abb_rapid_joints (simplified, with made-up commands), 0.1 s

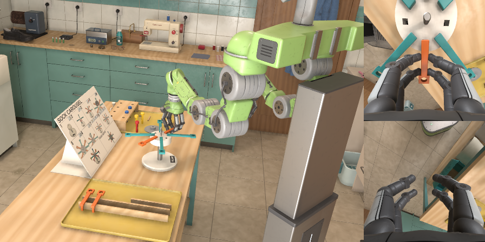R joints 16 -28 86 54 59 -146 -32, 448 -301 1052, 0 0 -100, 26 97 0, 34, tips 18 -25 146, 18 25 146, -18 25 146, -18 -24 147. L joints -17 15 53 35 45 -128 -108, 578 52 1012, 0 1 -100, 99 17 0, 9, tips 18 13 146, 18 -12 146, -18 -12 146, -18 12 146. Torso joints 844. Base. Camera -637 1083 1809, 67 -60 -43, -64 -76 7
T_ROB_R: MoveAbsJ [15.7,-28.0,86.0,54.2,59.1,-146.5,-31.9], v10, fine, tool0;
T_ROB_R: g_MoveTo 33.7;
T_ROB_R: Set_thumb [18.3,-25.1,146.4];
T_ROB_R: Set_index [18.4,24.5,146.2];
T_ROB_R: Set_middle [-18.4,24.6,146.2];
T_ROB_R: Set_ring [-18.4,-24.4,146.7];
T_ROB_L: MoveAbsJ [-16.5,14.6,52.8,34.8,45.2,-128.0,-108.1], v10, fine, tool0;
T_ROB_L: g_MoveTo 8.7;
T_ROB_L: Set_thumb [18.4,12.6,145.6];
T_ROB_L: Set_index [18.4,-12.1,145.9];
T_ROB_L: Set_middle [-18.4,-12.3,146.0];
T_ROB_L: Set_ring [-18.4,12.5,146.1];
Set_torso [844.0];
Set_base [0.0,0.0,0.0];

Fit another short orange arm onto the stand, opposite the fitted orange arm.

T_ROB_R: MoveAbsJ [15.7,-28.0,86.0,54.2,59.1,-146.5,-31.8], v10, fine, tool0;
T_ROB_R: g_MoveTo 33.9;
T_ROB_R: Set_index [18.4,24.7,146.2];
T_ROB_R: Set_middle [-18.4,24.8,146.3];
T_ROB_R: Set_ring [-18.4,-24.7,146.8];
T_ROB_L: MoveAbsJ [-16.5,14.5,52.8,34.8,45.2,-127.9,-108.1], v20, fine, tool0;
T_ROB_L: g_MoveTo 12.1;
T_ROB_L: Set_thumb [18.4,15.1,145.7];
T_ROB_L: Set_index [18.4,-14.5,146.0];
T_ROB_L: Set_middle [-18.4,-12.9,145.7];
T_ROB_L: Set_ring [-18.4,13.1,145.9];
Set_base [0.0,0.1,0.0];
